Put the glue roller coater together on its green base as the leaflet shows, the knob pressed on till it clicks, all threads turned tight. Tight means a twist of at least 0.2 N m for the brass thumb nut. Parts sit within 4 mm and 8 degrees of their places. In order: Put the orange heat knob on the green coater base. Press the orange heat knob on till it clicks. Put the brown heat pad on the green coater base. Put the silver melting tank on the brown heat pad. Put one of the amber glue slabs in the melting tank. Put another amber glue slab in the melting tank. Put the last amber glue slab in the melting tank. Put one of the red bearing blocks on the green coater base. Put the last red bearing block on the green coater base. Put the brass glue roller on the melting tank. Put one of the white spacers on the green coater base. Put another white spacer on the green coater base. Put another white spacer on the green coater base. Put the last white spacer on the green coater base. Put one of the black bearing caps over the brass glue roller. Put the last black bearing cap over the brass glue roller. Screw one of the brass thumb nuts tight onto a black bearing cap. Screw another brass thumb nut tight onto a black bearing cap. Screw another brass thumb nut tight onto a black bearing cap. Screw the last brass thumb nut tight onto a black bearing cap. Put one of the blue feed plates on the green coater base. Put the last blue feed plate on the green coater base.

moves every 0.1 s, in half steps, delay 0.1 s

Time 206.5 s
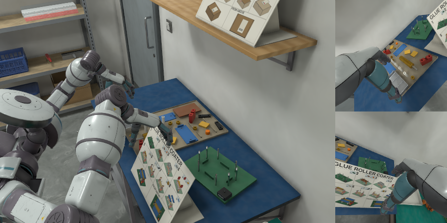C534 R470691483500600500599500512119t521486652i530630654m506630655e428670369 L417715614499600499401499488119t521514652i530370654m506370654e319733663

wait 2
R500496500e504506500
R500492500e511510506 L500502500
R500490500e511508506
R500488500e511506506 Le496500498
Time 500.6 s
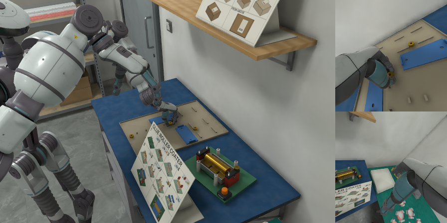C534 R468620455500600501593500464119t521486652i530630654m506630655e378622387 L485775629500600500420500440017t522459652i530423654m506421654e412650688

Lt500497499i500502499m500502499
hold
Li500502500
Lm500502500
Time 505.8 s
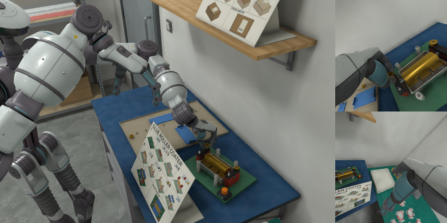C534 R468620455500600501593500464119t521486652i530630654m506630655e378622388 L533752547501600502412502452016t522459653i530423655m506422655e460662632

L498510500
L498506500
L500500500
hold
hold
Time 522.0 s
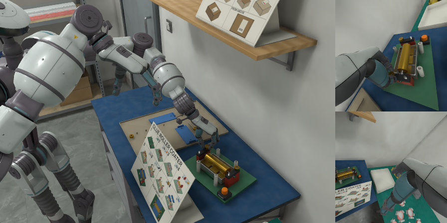C534 R468620455500600501593500464119t521486652i530630654m506630655e378622387 L533754548500600500404500528012t525458653i529423655m505429653e452657648

Lt491469487
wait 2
Lt495484495i501513496m501504499
Lt501500500i500500501m500501500
Li500499500m500499500
Lt499500500
Lt498500499i499500499m500498499
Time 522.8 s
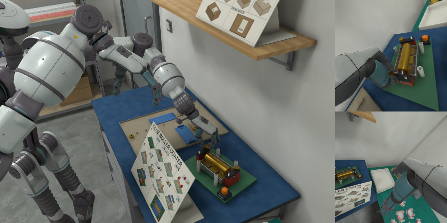C534 R468620455500600501593500464119t521486652i530630654m506630655e378622388 L533754548500600500404500528015t527460653i529420655m505428654e452657648

Lt498501500i499500500m500498500
Lt498505499i499496499m500494500
Lt496509500i500492499m501487501
Lt496510500i501492499m501485501
Lt497505501i501497501m501492501
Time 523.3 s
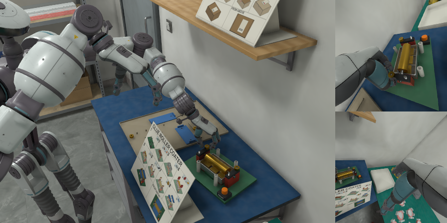C534 R468620455500600501593500464119t521486652i530630654m506630655e378622388 L533754548500600500404500528030t523467653i528414654m505418654e452657648

Li501501501m500499501
Li501503500m500502500
Lt500499500
hold
L500488504500498500500
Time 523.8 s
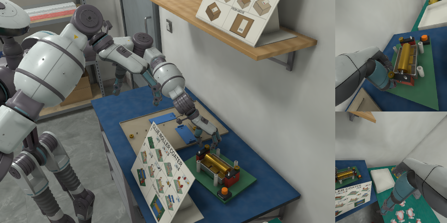C534 R468620455500600501593500464119t521486652i530630654m506630655e378622388 L533754548500600500404500528035t522470653i530415654m506414654e452657648

L498468512500492500500
L496462532500478500500
L490476560500464500500
L483492580500452502500e476494538
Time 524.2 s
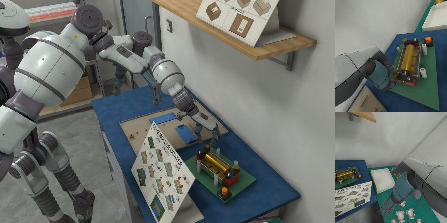C534 R468620455500600501593500464119t521486652i530630654m506630655e378622388 L533749551500600500402500521035t522470653i530415654m506414654e450655651

L481498588500446502500e476494534
L483498590500442500500e478496530
L483500588502440500500
L483502584502440502500
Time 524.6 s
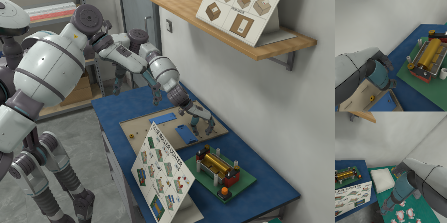C534 R468619455500600501593500464119t521486652i530630654m506630655e378622388 L529747570500600499402500482035t522470653i530415654m506414654e445654659

L485500584502440502500
L483502586502440502500
L481504590502440502500e490496514
L483508594502442502500e488494514
